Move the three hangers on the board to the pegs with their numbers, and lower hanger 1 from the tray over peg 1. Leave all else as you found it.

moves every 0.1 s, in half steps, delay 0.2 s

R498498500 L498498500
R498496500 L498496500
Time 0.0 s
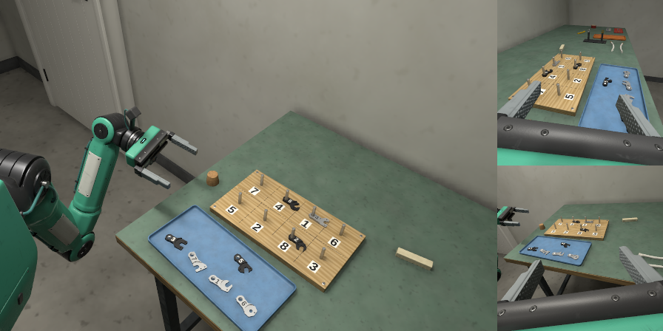C542 R502641286532527591595497468110e438702211 L471667425588519457454516413110e386736419

R498490500e500492500 L498490500e500492500
R498480500e500482500 L498480500e500482498
R498470500e500472502 L498472500e500472498
R496464499e500466502 L498464500e500464498
R498456500e500458500 L498456500e502458500
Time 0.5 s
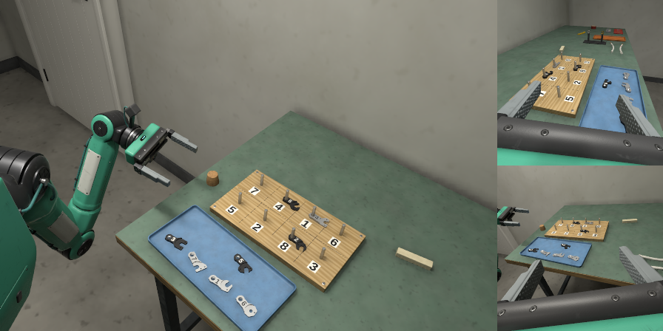C542 R502639286532527591595498468110e438700211 L471664425588519457454516413110e386734419

R498450500e504452499 L498448500e503454507
R498444500e506450499 L498444500e506452511
R498446500e506452501 L498446500e504454509
R498454500e502456500 L496454499e502456502
R498456500e500458500 L498456500e500458500
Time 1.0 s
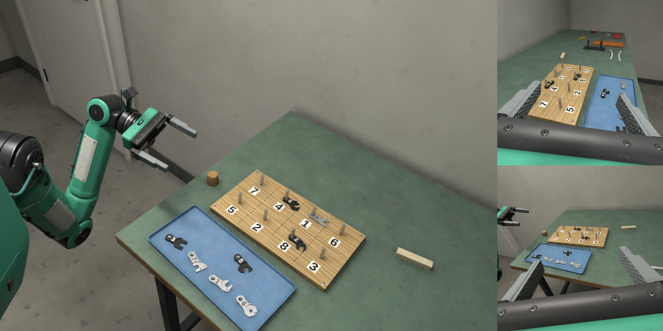C542 R502626286532527591595497468110e438689210 L471651425588519457454516413110e387723420

R496456499e500458500 L498456500e502458500
R496458499e500460502 L498458500e500458498
R498456500e500458500 L498456500e500458500
R498458500e500458500 L498456500e500458498
R498454500e500456500 L498454500e502456500
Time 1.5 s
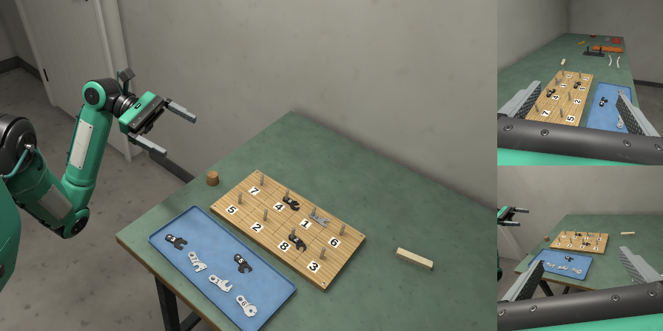C542 R502615286532527591595498468110e439677210 L471640425588519457454516413110e387712421

R498456500e500458502 L496456499e500458498
R498458500e500460502 L496458499e500458498
R496456499e500458500 L498456500e502458500
R496456499e500458500 L498456500e502458500
R498458500e500460500 L498458500e500458498
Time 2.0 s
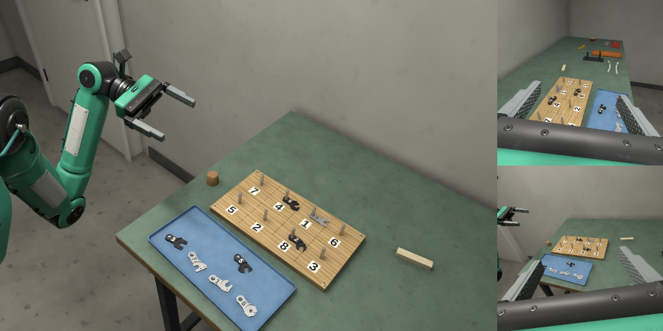C542 R502604286532527591595498468110e439666210 L471629425588519457454516413110e387701421

R498456500e500458502 L498456500e500458498
R498454500e500456502 L498456500e500456500
R496454499e500456500 L498454500e500456500
R498454500e500456500 L496452499e502456500
R498456500e500458500 L496456499e502458498
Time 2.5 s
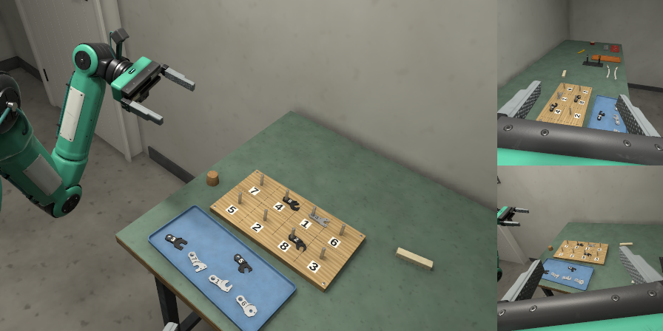C542 R502592286532527591595498468110e439655210 L471618425588519457454516413110e387689421

R498456500e502458500 L498456500e502458500
R496456499e500458502 L498458500e500458500
R496456499e500458502 L498456500e500458500
R496456499e500458502 L496456501e500458498
R498458500e498458500 L498458500e501458496
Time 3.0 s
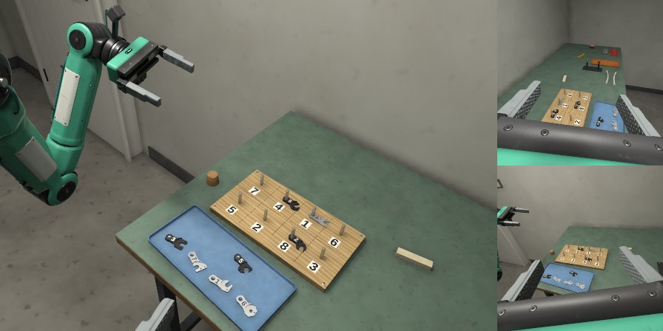C542 R502581286532527591595498468110e439644210 L471606425588519457454516413110e387678421

R498464500e496462501 L498464500e498460489
R498472500e494470501 L498472500e496466487
R496480499e498480502 L496480499e497478493
R498488500e500490500 L496488499e500490500
hold
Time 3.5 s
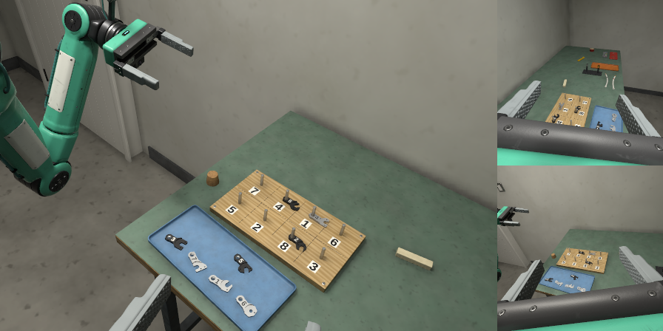C542 R502572286532527591595498468110e438633211 L471597425588519457454516413110e386667419

R498496500
hold
hold
L512508492503500505460
L529522485506502511460
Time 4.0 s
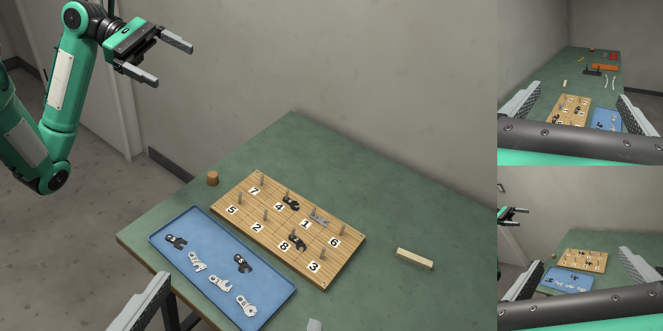C542 R502571286532527591595498468110e438632210 L471597425588519457454516413110e386666419

L549538477507502518460
L563548469510502522463
L572554465514502525500
L574558463513504527500e545486533
L576558463513504527500
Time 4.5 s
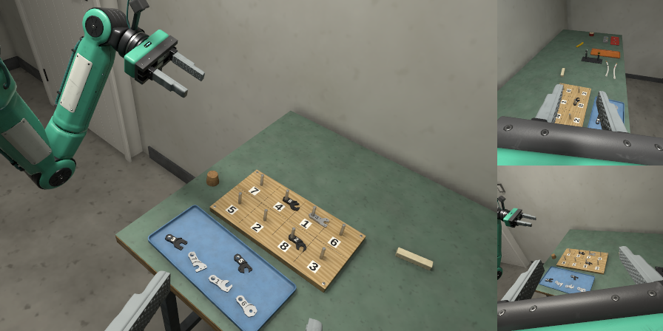C542 R502571286532527591595498468110e438632210 L483606419584534458450515415040e388665422

L574558463513502527500
L574558463515502527500
L574558463515502527500
L576556463513504529500
L574556465513504529500
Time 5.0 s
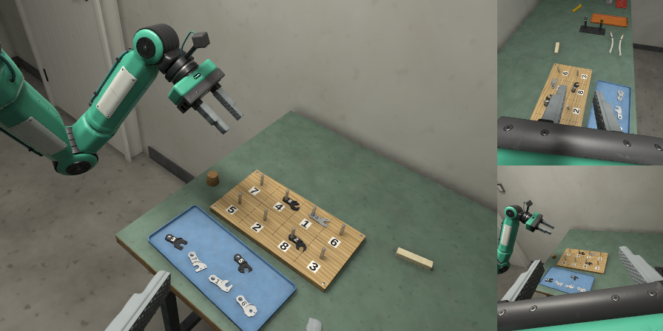C542 R502571286532527591595498468110e438632210 L503622409571559461444513418039e402661430

L576556463513502527500
L574556463513502527500
L569554466515504529500
L563554469515504531500
L552550473516504532500
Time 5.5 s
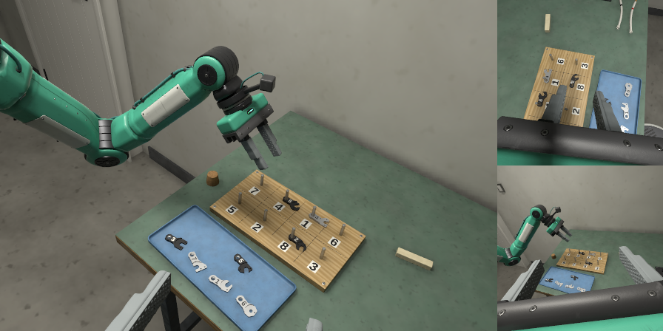C542 R502571286532527591595498468110e437632210 L521636400554577467440509421039e422655432

L541548477515504529500
L541556479512502525500
L543568477507502518500
L541582479506502511500
L534588484506502509500
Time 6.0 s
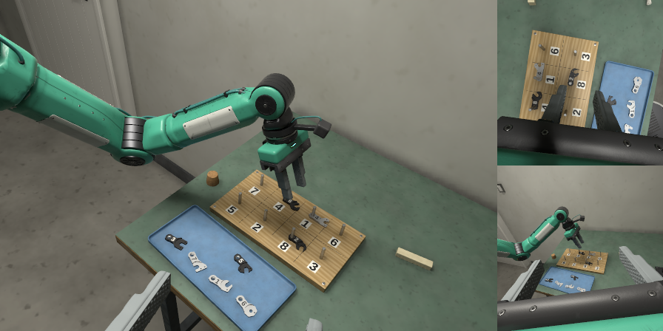C542 R502571286532527591595498468110e437632210 L536653393529593478435502424039e441648427

L518582491504500509500
L507568495503500507500e502502490
L500542498502500502500
L498522500
L496508499
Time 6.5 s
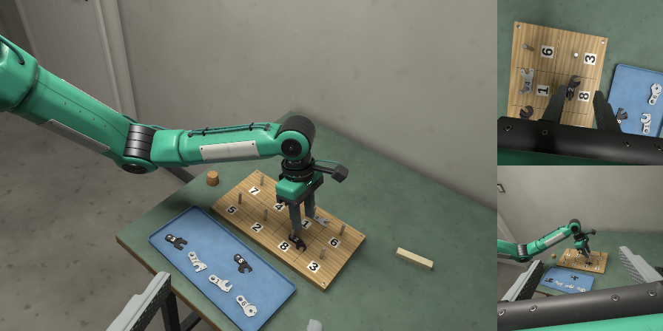C542 R502571286532527591595498468110e437632210 L543674390520596482434500425039e445649421

hold
hold
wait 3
L496496501
hold
hold
